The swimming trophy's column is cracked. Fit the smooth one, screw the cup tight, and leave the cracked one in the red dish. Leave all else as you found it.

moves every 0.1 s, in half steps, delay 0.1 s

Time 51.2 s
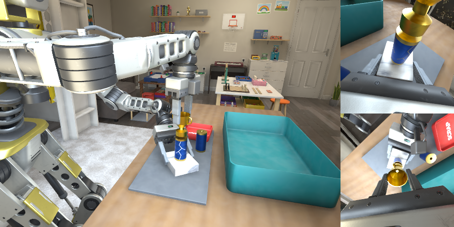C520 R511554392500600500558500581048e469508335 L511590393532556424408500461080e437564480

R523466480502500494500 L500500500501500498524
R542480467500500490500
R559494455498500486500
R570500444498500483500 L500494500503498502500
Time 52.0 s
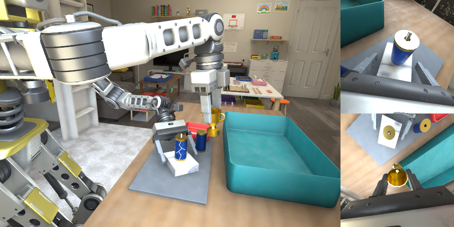C520 R532547375517599500557490582048e467505331 L511588393532562429409500459104e440562480

R578500437499500482500 L502474497526488513500
R570500444499500482500 L502478497526486516500
R560498453498500483500 L504482495525484517460
R547498463499500489500 L507486495523482516460
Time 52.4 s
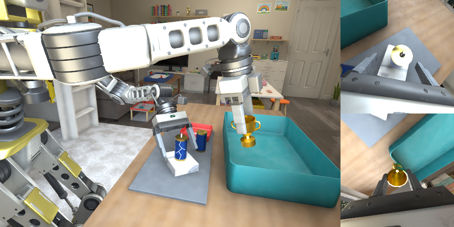C520 R549547361530595500555483582048e467505332 L511582392531577444413499450104e447555475

R533498475499500492500 L505488494524482514465
R517498488 L504490495522482515500
R505500497 L502492497518484512500
L502496497515486510500
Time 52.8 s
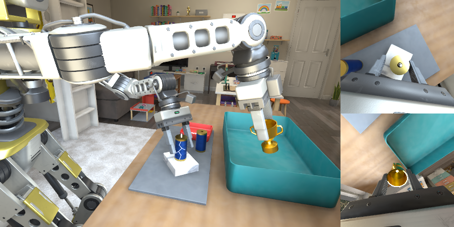C520 R557546355536593499554480582048e468505334 L512579391528589463421499439060e453547466

L502496497511490509500
L502496497508492506500
L501498498505496504500
L501498498502498501500
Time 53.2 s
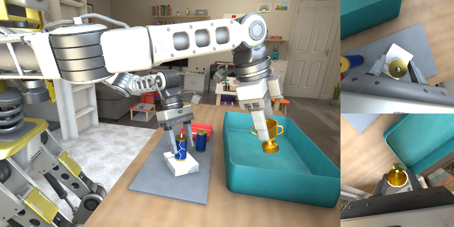C520 R557546355536593499554480582048e468505335 L513578390524593473427500432060e455542460

L500500500
hold
hold
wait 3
L500500500500500500460
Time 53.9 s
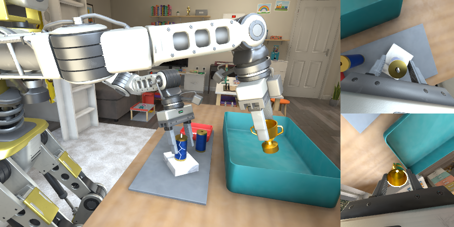C520 R557546355536593499554480582048e468505335 L513578390524594474427500431060e455542459

L500500500500500500460
L500500500500500500460
L500500500500500500490
L500488500500500500490
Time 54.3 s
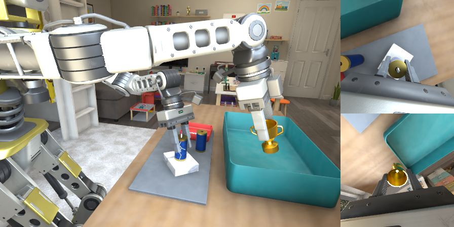C520 R557546355536593499554480582048e468505335 L513578390524594474427500431037e455542459

L500470500500500500490e504492495
L500448500
L498432499
L500424500
